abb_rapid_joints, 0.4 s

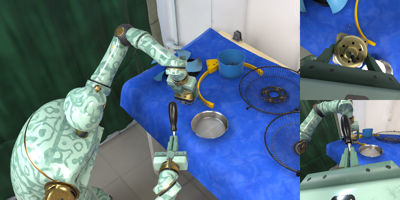R joints 85 26 -38 114 -93 57 -46, 570 38 154, 0 100 -4, 99 0 10, 5. L joints 1 134 42 108 -108 110 80, 586 344 96, 10 33 -94, 95 -31 -1, 84. Torso joints 6. Camera 741 -851 1253, -18 69 -70, 98 14 -12
T_ROB_R: MoveAbsJ [85.4,25.7,-37.5,114.4,-93.1,57.3,-45.9], vmax, fine, tool0;
T_ROB_R: g_MoveTo 4.6;
T_ROB_L: MoveAbsJ [0.9,133.7,42.3,108.5,-107.6,110.5,80.0], vmax, fine, tool0;
T_ROB_L: g_MoveTo 83.6;
Set_torso [6.4];

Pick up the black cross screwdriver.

T_ROB_R: MoveAbsJ [85.1,25.8,-37.5,114.5,-93.0,57.2,-46.1], vmax, fine, tool0;
T_ROB_R: g_MoveTo 0.0;
T_ROB_L: MoveAbsJ [-2.2,134.6,44.2,109.5,-108.2,115.7,95.5], vmax, fine, tool0;
T_ROB_L: g_MoveTo 73.6;
Set_torso [7.5];
